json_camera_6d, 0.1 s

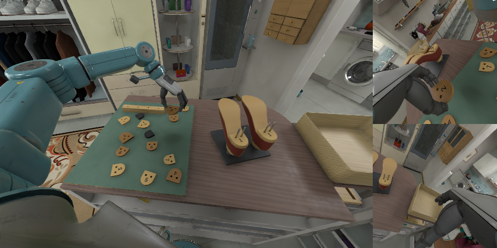R 500 27 127, 0 71 70, 45 -63 64, 96, tips 15 -12 123, 21 106 124, 4 106 125. L -56 -74 583, -1 71 71, -97 -19 18, 51, tips 15 -12 124, 24 -78 125, 7 -78 125. Base. Head 27 45. Camera 511, 0 -71 -70
{"right": {"position": [0.500, 0.027, 0.127], "rotation": [-0.894, -0.315, 0.319, 0.448, -0.626, 0.638], "gripper": 0.096, "thumb": [0.015, -0.012, 0.123], "index": [0.021, 0.106, 0.124], "middle": [0.004, 0.106, 0.125]}, "left": {"position": [-0.056, -0.074, 0.583], "rotation": [-0.262, 0.683, -0.682, -0.965, -0.190, 0.180], "gripper": 0.051, "thumb": [0.015, -0.012, 0.124], "index": [0.024, -0.078, 0.125], "middle": [0.007, -0.078, 0.125]}, "base": [0.000, 0.000, 0.000], "head": [0.463, 0.778]}

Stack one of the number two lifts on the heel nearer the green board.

{"right": {"position": [0.500, 0.027, 0.126], "rotation": [-0.894, -0.315, 0.319, 0.448, -0.627, 0.637], "gripper": 0.096, "thumb": [0.015, -0.012, 0.123], "index": [0.021, 0.106, 0.124], "middle": [0.004, 0.106, 0.125]}, "left": {"position": [-0.006, -0.079, 0.548], "rotation": [-0.151, 0.696, -0.702, -0.988, -0.108, 0.106], "gripper": 0.037, "thumb": [0.016, -0.023, 0.124], "index": [0.024, -0.073, 0.124], "middle": [0.006, -0.073, 0.124]}, "base": [0.000, 0.000, 0.000], "head": [0.461, 0.777]}
